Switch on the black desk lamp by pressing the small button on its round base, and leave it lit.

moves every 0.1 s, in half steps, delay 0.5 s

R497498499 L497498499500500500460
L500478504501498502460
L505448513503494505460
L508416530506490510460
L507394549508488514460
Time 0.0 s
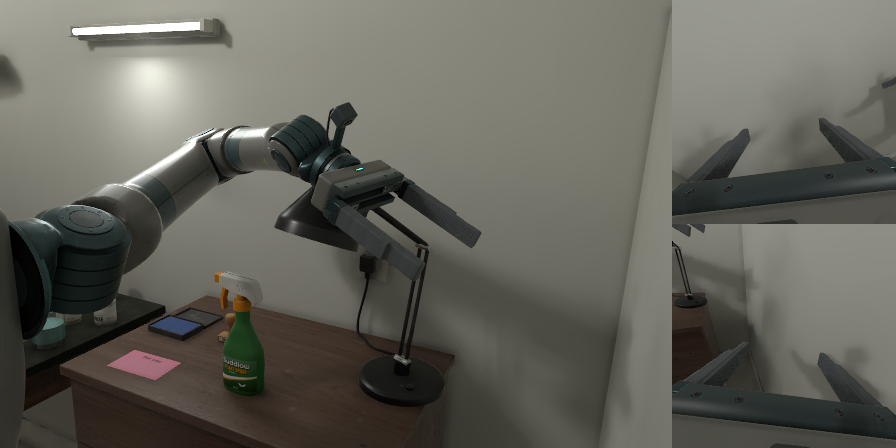C513 R511581285576545548554498416128e415617225 L537546397571541442434507425128e441530504

L502388572508488514460
L495394592508488514460
L487412613507490512487
L481428625504492511500
L477450635503492510500
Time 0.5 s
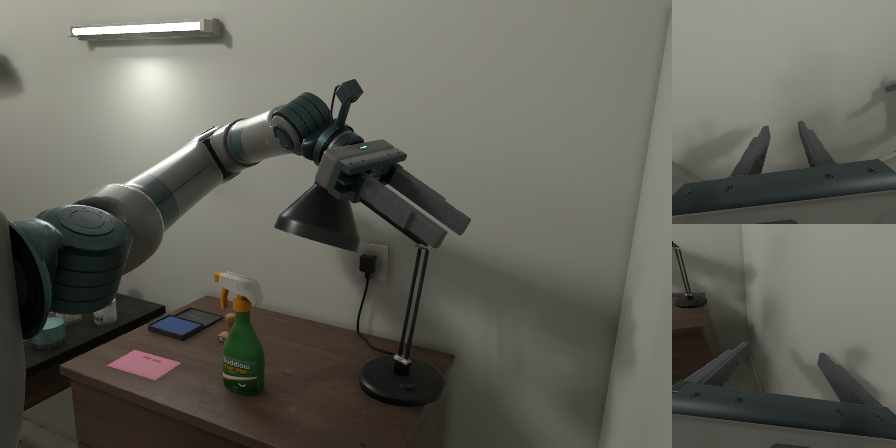C513 R511581285576545548554499416128e415617225 L538537400571545446437506423043e443529504

L473470639503494510500
L469492641502494508500
L467508642504496507500
L465528639503498505500
L465542634503498505500
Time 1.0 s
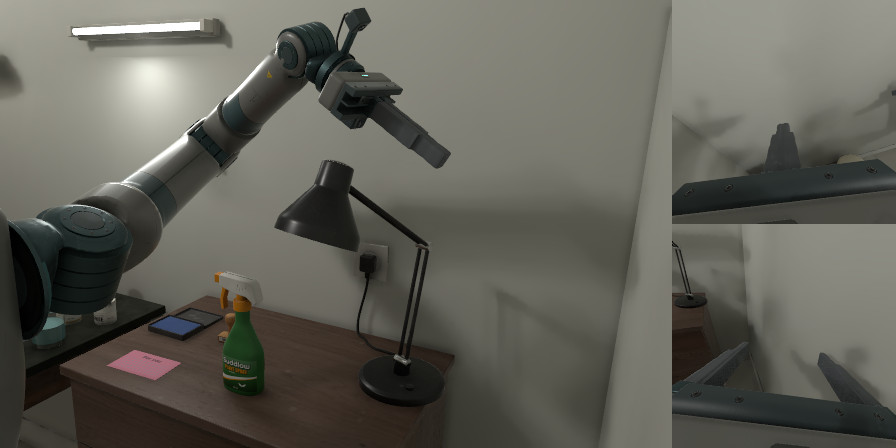C513 R511581285576545548554499416128e415617225 L537519421570554453442504418000e440526503

L464560628
L465574621500498504500e437560506
L468588610
L470600597
L472612585502500503500
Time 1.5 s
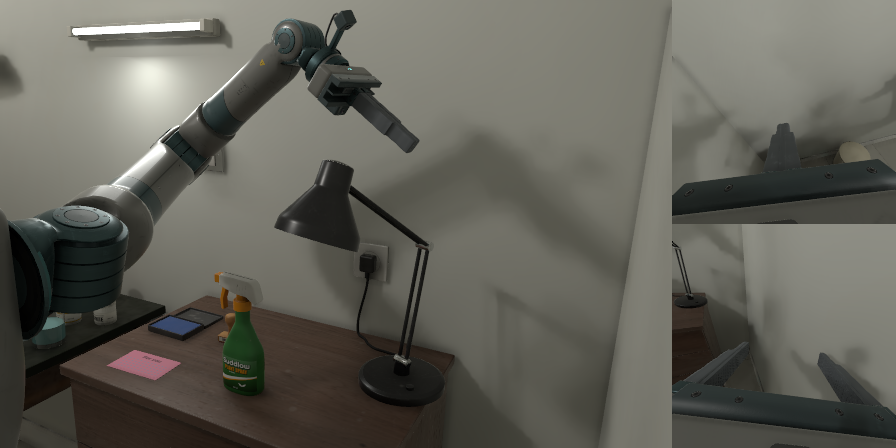C513 R511581285576545548554499416128e415617225 L531519450568558456444502417000e425531506

L473622570
L478630556501500502500
L482636542e453572490
L486640528e464574488
L488642516
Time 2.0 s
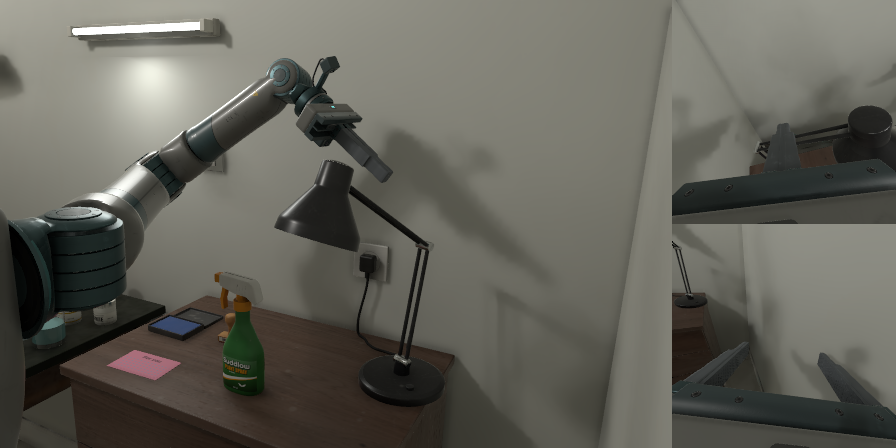C513 R511581285576545548554499416128e415617225 L525536473567559456444501417000e411543507

L493642504501500502500
L496642493
L500642484e478560485
L502642476e484564484
L506640469e491564484
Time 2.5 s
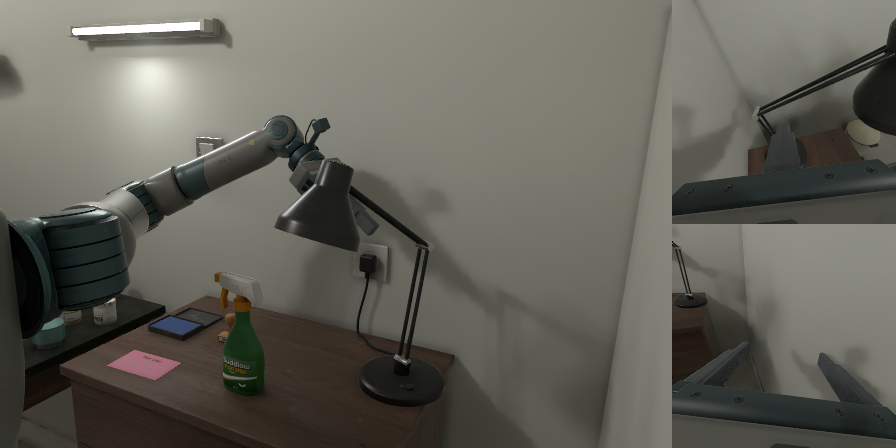C513 R511581285576545548554499416128e415617225 L521564483567560455444500417000e400558505

L507638464e496560484
L508622461
L506600465
L504566475
L499534487
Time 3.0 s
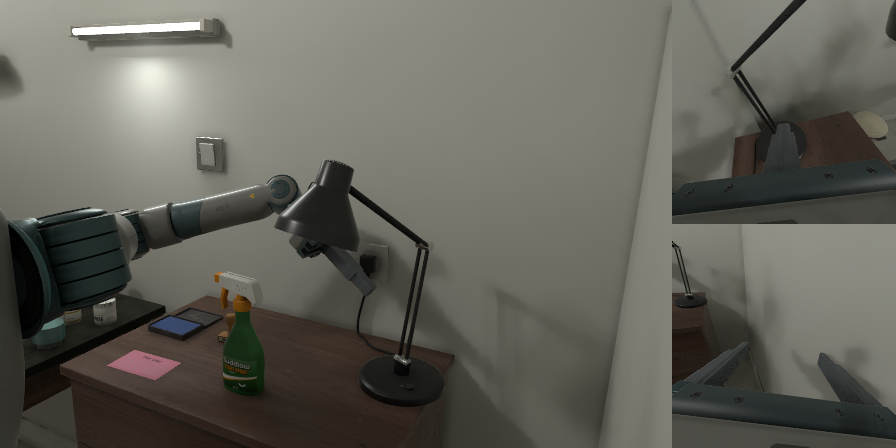C513 R511581285576545548554499416128e415617225 L522594481567560455444500417000e395571502

hold
L497500499
hold
hold
hold
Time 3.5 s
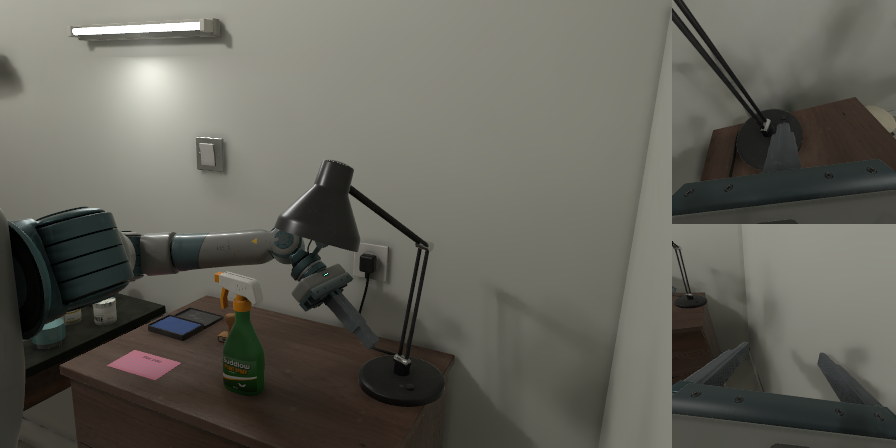C513 R511581285576545548554499416128e415617225 L523616475566560455444500417000e394581499

hold
L497496499
L496494500
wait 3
L502498495
L527502478
L554508458e556498514
